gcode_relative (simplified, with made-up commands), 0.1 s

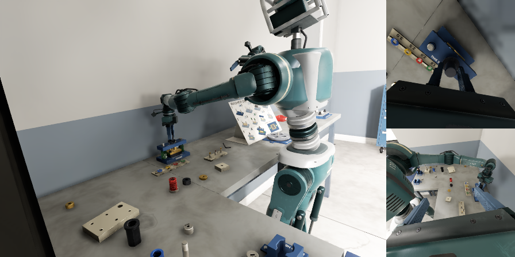R 358 -106 466, -5 90 -44, 99 11 11, 110. L 610 230 131, 0 0 -100, 53 -85 0, 34. Base. Camera -344 925 461, 72 -65 -24, -69 -72 -8

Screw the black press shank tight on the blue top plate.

T2 G91 G1 X0.0 Y0.0 Z0.0 A0.0 B0.0 C2.7 S0.2
